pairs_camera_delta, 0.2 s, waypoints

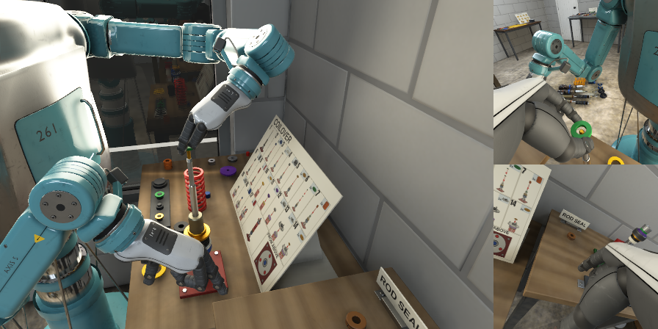R -94 183 492, 2 78 62, 99 8 -14, 72, tips 15 -12 123, 16 105 124, 6 44 74. L -108 -37 598, -50 62 61, 37 -48 80, 13, tips 15 -27 124, 16 -66 125, 6 -45 63. Base. Camera 1329, 0 -86 -51

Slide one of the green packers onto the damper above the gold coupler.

R: grip=-1 thumb thumb_x=+0 thumb_y=+0 thumb_z=+0 index index_x=+0 index_y=+0 index_z=+0 middle middle_x=+0 middle_y=+0 middle_z=+0 | L: position x=+0 y=+23 z=+14 rotation rx=+0.0 ry=+0.0 rz=+0.0 grip=-13 thumb thumb_x=+1 thumb_y=-12 thumb_z=-3 index index_x=+2 index_y=+11 index_z=-3 middle middle_x=+0 middle_y=+0 middle_z=+0 | base forward=+0 left=+0 turn_left=+0.0
